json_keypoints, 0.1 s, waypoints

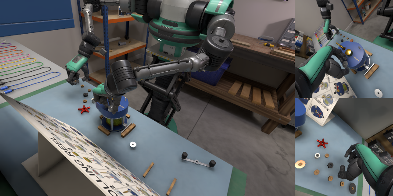R 493 -235 93, 1 0 -100, 100 -1 1, 19, tips 17 24 106, 17 71 107, 7 43 74, -10 40 66, -21 39 59. L 562 52 149, -1 -3 -100, 34 94 -3, 26, tips 15 -26 124, 23 -67 125, 6 -67 125, -10 -40 66, -21 -39 59. Base. Camera 857 358 525, -70 -38 -60, -56 82 12
{"right": {"points": [491.9, -234.6, 212.7, 473.5, -234.8, 92.5, 512.0, -235.0, 92.8], "thumb": [17.1, 23.6, 106.3], "index": [17.0, 70.8, 107.4], "middle": [6.7, 43.5, 74.0], "ring": [-9.8, 40.2, 66.2], "little": [-21.0, 39.1, 59.4]}, "left": {"points": [563.0, 55.7, 269.2, 569.3, 73.8, 148.5, 553.8, 30.5, 150.0], "thumb": [14.8, -26.3, 124.1], "index": [23.4, -67.1, 125.1], "middle": [5.9, -67.4, 125.0], "ring": [-9.8, -40.1, 66.1], "little": [-21.2, -39.0, 59.5]}, "base": [0.0, 0.0, 0.000]}

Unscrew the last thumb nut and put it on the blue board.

{"right": {"points": [491.7, -233.6, 213.5, 473.2, -233.6, 93.4, 511.6, -233.9, 93.6], "thumb": [17.1, 24.2, 107.0], "index": [17.0, 70.5, 107.8], "middle": [6.7, 43.5, 74.1], "ring": [-9.8, 39.9, 65.9], "little": [-21.0, 38.7, 59.7]}, "left": {"points": [562.7, 56.4, 269.2, 569.0, 75.4, 148.6, 553.7, 31.9, 149.8], "thumb": [14.9, -27.0, 124.1], "index": [23.5, -66.3, 125.0], "little": [-20.8, -38.8, 59.6]}, "base": [-0.2, 0.0, 0.000]}
